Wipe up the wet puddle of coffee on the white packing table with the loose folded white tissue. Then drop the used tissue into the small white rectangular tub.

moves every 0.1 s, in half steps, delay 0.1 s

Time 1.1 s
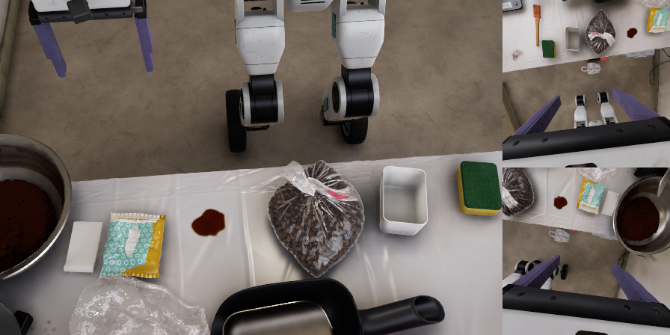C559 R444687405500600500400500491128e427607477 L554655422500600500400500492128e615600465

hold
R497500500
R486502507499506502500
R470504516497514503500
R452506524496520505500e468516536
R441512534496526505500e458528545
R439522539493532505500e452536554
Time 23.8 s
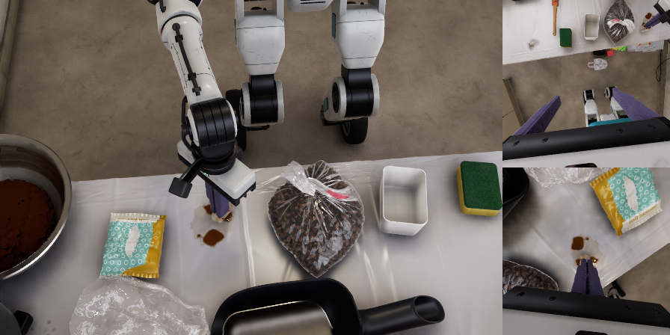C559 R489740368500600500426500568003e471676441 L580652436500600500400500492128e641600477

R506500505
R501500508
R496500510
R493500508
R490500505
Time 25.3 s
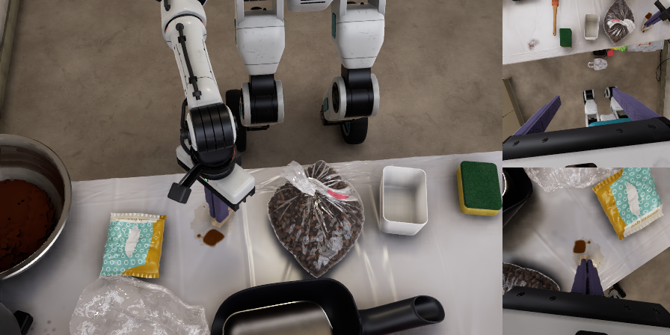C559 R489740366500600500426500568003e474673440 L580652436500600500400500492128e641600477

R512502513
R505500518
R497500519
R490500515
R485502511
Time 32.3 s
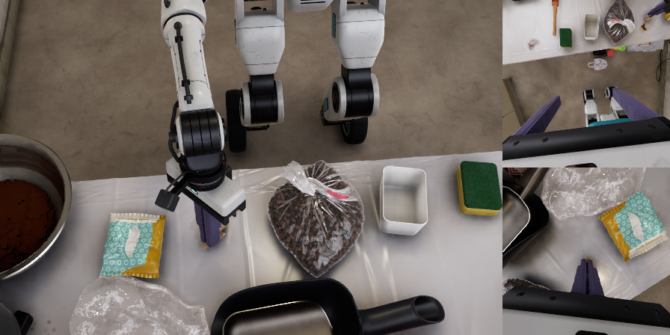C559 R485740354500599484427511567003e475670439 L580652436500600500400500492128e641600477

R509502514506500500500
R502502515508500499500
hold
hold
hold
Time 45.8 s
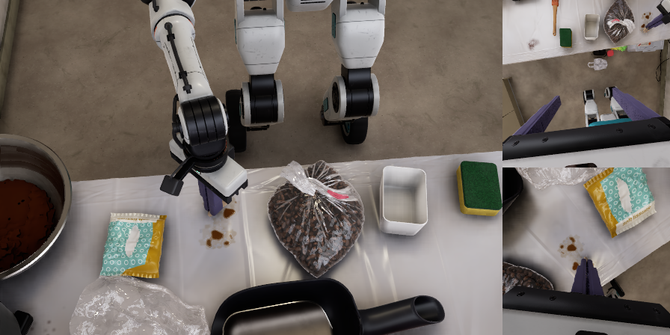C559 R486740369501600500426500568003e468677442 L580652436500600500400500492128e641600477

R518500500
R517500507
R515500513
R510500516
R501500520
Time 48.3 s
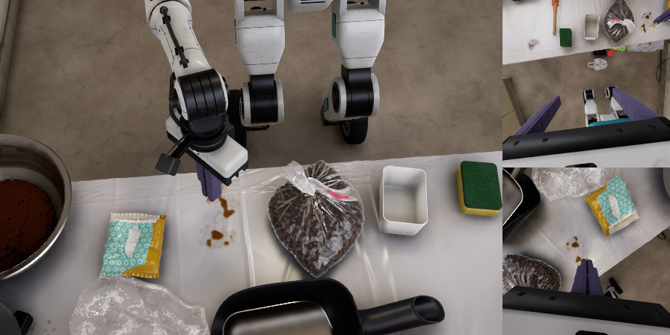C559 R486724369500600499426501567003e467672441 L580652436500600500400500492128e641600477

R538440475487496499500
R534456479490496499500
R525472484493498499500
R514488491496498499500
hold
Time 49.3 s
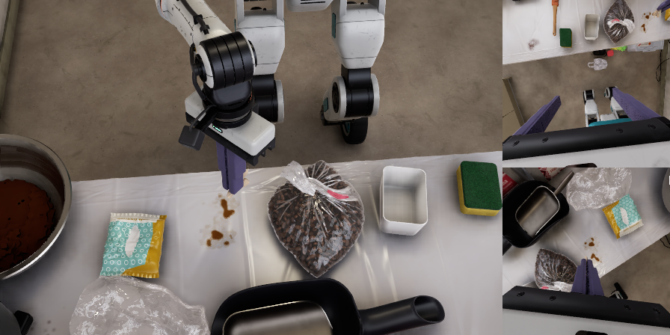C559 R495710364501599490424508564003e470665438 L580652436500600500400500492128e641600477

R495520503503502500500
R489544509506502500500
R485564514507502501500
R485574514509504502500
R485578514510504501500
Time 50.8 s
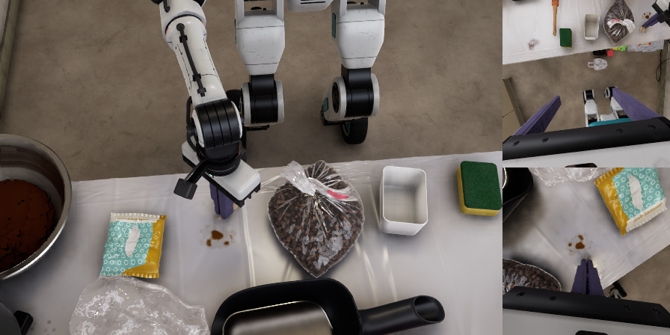C559 R491741368500600500426500568003e472676441 L580652436500600500400500492128e641600477

hold
R501500493495500506500
R502496486489500512500
R504496493487500512500
R505498504485500511500
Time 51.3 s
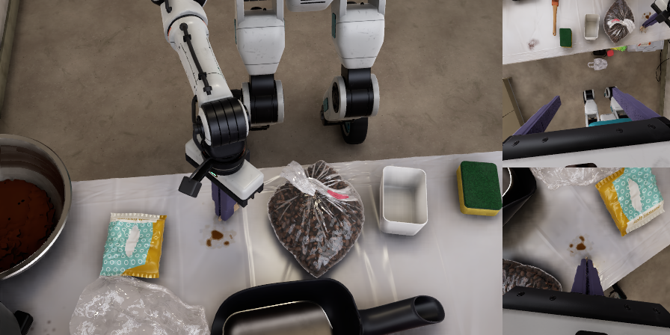C559 R491740367496600496427500568003e472677441 L580652436500600500400500492128e641600477

R501500511487500512500
R498498511487500512500
R494498510487500512500
R486498509487500512500
R485498502488500511500
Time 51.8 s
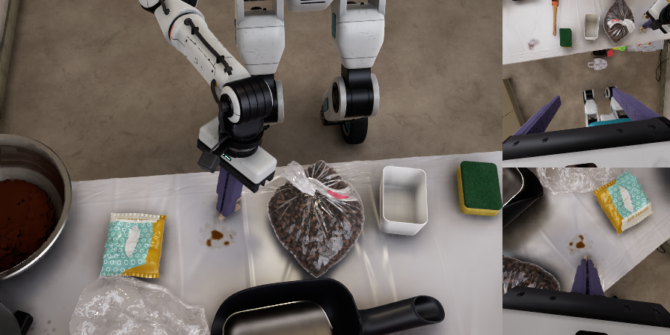C559 R491740369484597482426500568003e466685446 L580652436500600500400500492128e641600477

R483500495489500512500e485502505
R486500488493500508500
R490498484
R496500480
R504500480
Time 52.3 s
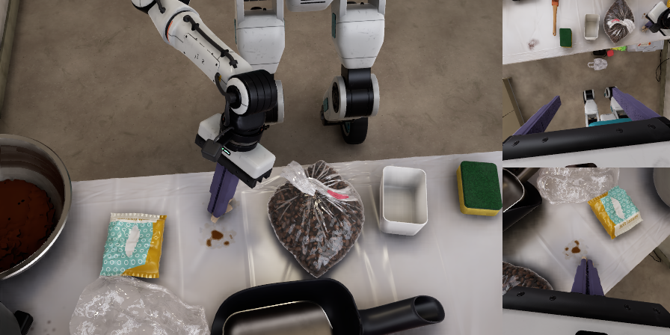C559 R487739367477594475426500568003e463686447 L580652436500600500400500492128e641600477

R512500484
R518500489
R520500496
R521500500
R517500507
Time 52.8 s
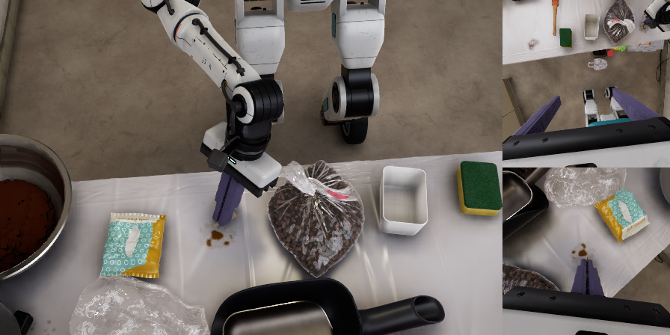C559 R490739364477594475426500568003e468684445 L580652436500600500400500492128e641600477

R515500513
R511500518
R506500521
R497500521
R491500519
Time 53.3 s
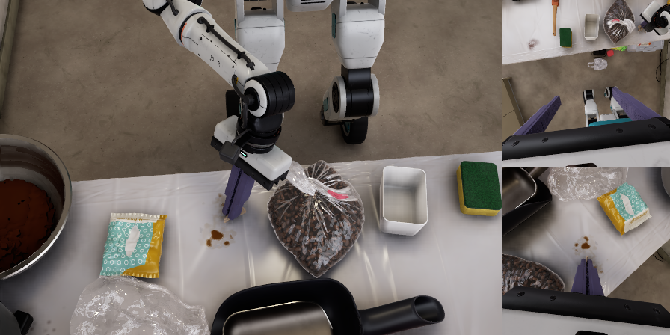C559 R494739367477594475426500568003e468686446 L580652436500600500400500492128e641600477

R487502515
R481500510
R479500503
R480500498
R481500491
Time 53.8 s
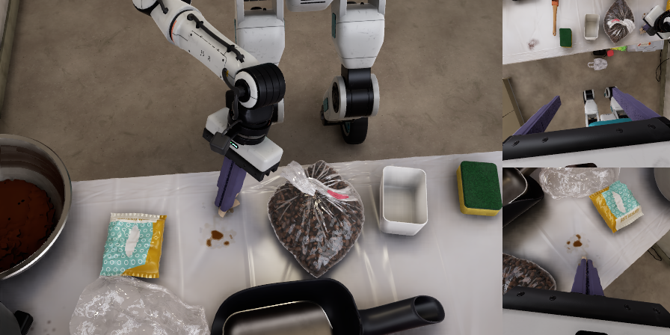C559 R490739371477594475426500568003e463688449 L580652436500600500400500492128e641600477

R483500485
R490500481
R497500479
R504498480
R510500482
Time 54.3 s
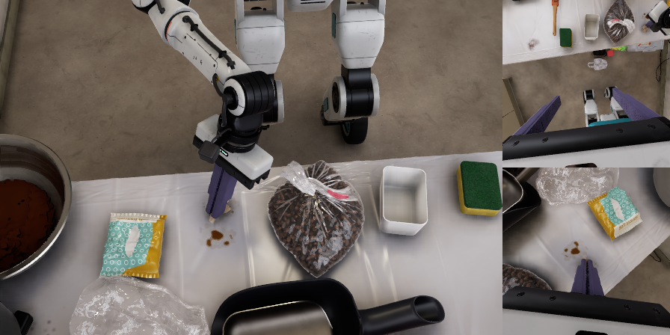C559 R486740367477594475426500568003e463686447 L580652436500600500400500492128e641600477

R516500485
R518498489
R521500497
R520502504
R518500510
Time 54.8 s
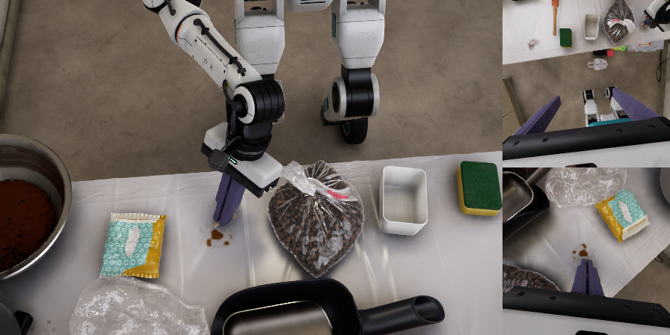C559 R490739363477594475426500568003e469684445 L580652436500600500400500492128e641600477

R515500516
R510500519
R503500521
R496500520
R488502519
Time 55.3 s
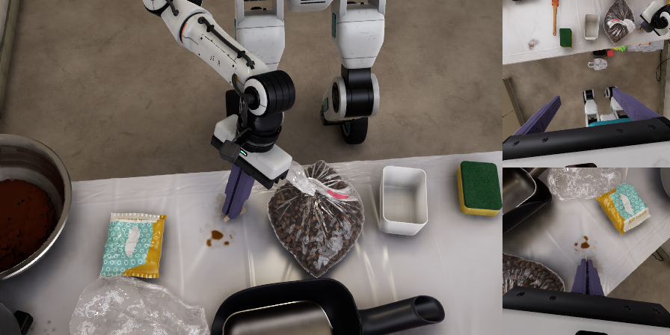C559 R494739368477594474426500568003e468686447 L580652436500600500400500492128e641600477

R482500514e476502506
R481500507e478498504
R479500500
R481502497
R487500497
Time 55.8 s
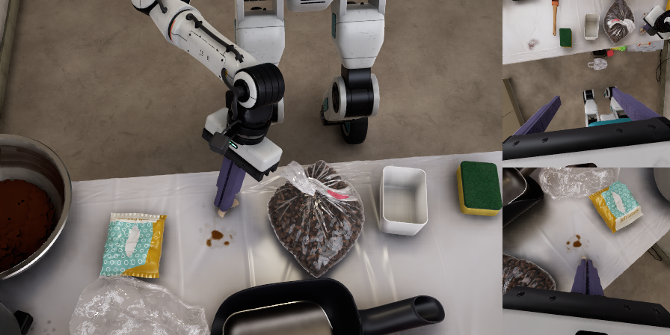C559 R489739370477594475426500568003e462687449 L580652436500600500400500492128e641600477

R496500499
hold
hold
R499500486
R498500475
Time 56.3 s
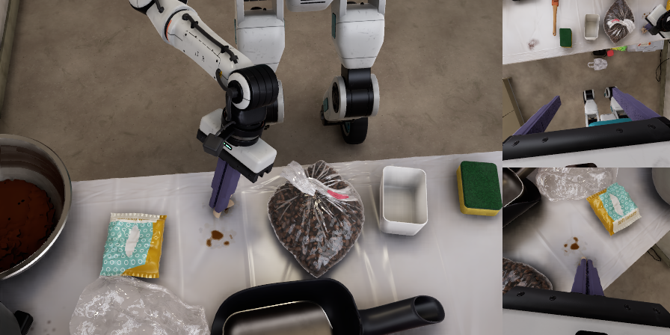C559 R488739370477594475426500568003e462687449 L580652436500600500400500492128e641600477

R498500469
R497500468
R497500468
R497500468
R499498467
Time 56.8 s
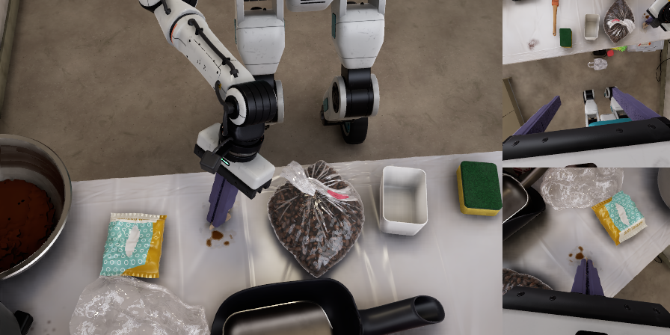C559 R487740362477594475427500568003e467683445 L580652436500600500400500492128e641600477

R498500469
R498500469
R498500469
R500500476
R502498486
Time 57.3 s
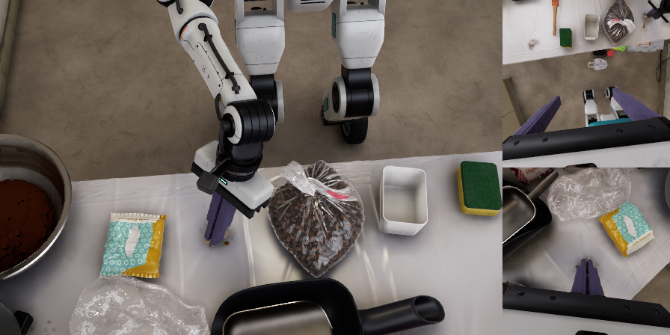C559 R486740354477594475426500568003e476676441 L580652436500600500400500492128e641600477

R507500495
R507500501
R508500507
R505500512
R500500516
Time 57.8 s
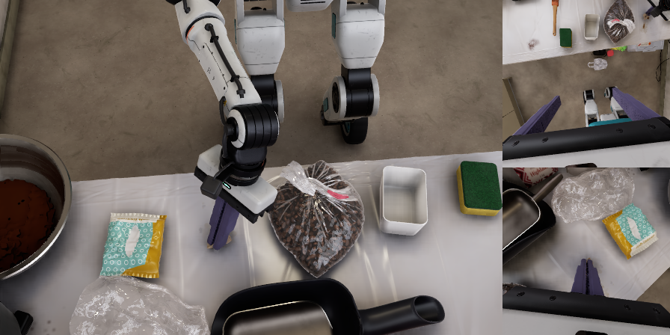C559 R488740353477594475426500568003e478675440 L580652436500600500400500492128e641600477

R492500515
R486500509
R482502505
R483502498
R483500493
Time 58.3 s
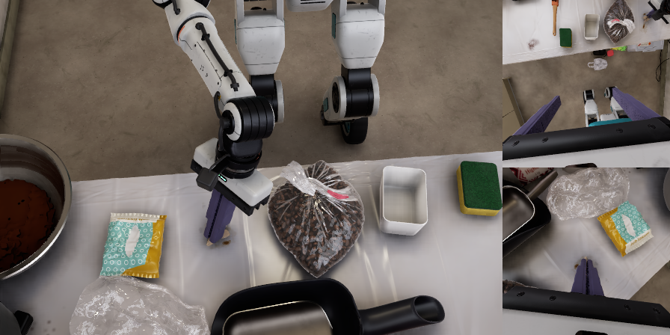C559 R486740356477594475426500568003e473679442 L580652436500600500400500492128e641600477

R486498485
R493500481
R502500480
R509500481
R512500484
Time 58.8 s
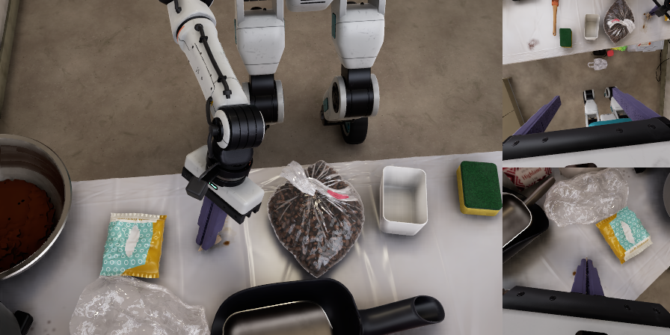C559 R483740352477594475426500568003e476675440 L580652436500600500400500492128e641600477

R518500489
R522498496
R521500503
R517500507
R515500513
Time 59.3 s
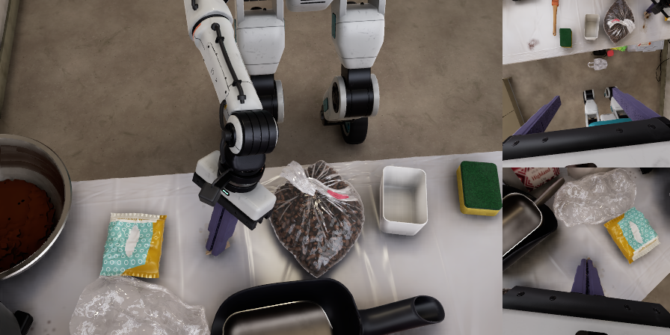C559 R488739350477594475426500568003e483671439 L580652436500600500400500492128e641600477

R510500519
R503502521
R496502520
R491500519
R484500515
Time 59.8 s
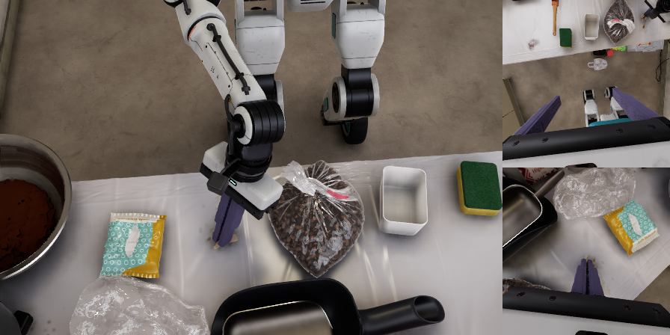C559 R490740354477594474426500568003e477677441 L580652436500600500400500492128e641600477

R481500510
R479500503
R479500497
R482500490
R486500485
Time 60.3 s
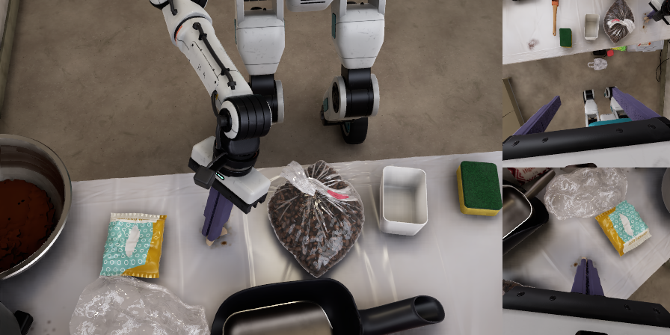C559 R484740356477594475426500568003e471680443 L580652436500600500400500492128e641600477

R493500481
R499500477
R506500478
R510500482
R516498488
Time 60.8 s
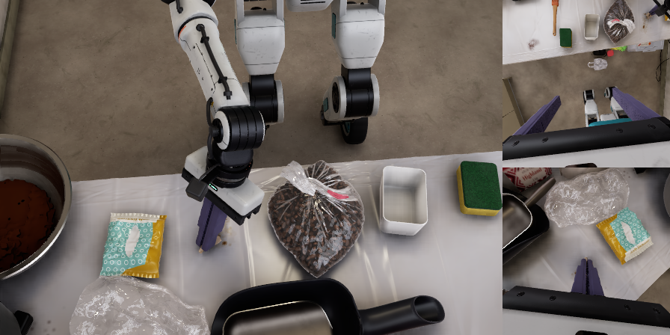C559 R483740351477594475426500568003e477674440 L580652436500600500400500492128e641600477

R518500492
R512500495
hold
hold
hold
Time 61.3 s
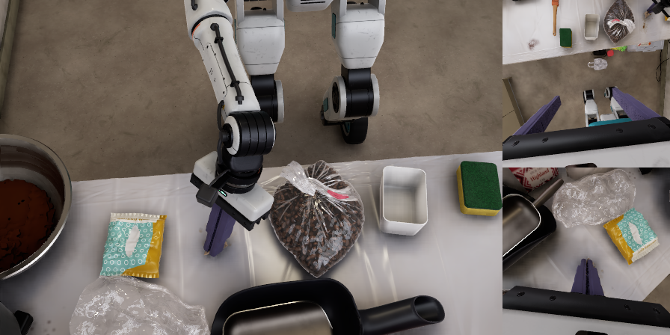C559 R486740349477594475426500568003e483671439 L580652436500600500400500492128e641600477

hold
R509500502
R516500506
R519500512
R512500516
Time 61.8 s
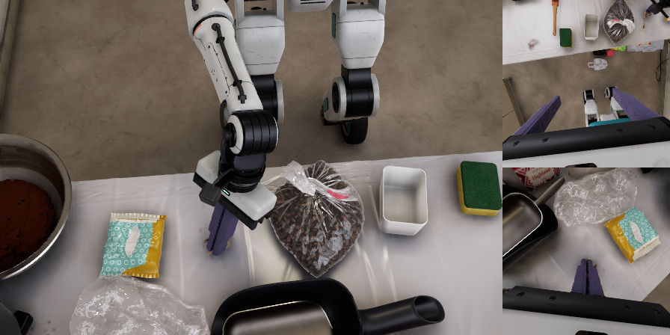C559 R488739350477594475426500568003e483671439 L580652436500600500400500492128e641600477

R505500518
R501498520e471516506
R501478514e475502502
R500454506
R502430501
